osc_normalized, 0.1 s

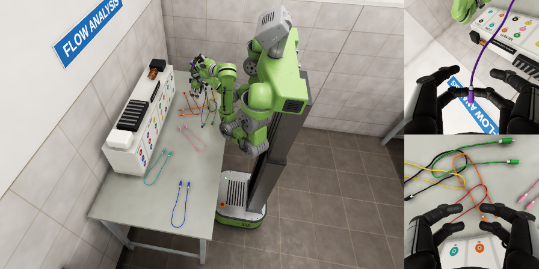R 445 -361 146, 0 0 -100, 15 99 0, 26, tips 18 -21 130, 18 21 130, -18 21 130, -18 -21 130. L 396 -98 578, 70 -62 -36, 27 69 -67, 52, tips 18 38 133, 18 -30 147, -18 -11 129, -18 10 129. Base. Camera 182 906 1284, 11 -62 -78, -98 -18 0

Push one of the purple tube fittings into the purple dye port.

[0.000, 0.000, 0.000, 0.000, 0.000, 0.000, 0.58, 0.000, 0.000, 0.000, 0.000, 0.000, 0.000, 0.000, 0.000, 0.000, 0.000, 0.000, 0.000, 0.000, 0.000, 0.000, 0.000, 0.000, 0.000, 0.18, 0.000, 0.000, 0.000, 0.000, 0.000, 0.000, 0.000, 0.000, 0.000, 0.000, 0.000, 0.000, 0.000, 0.000, 0.000]
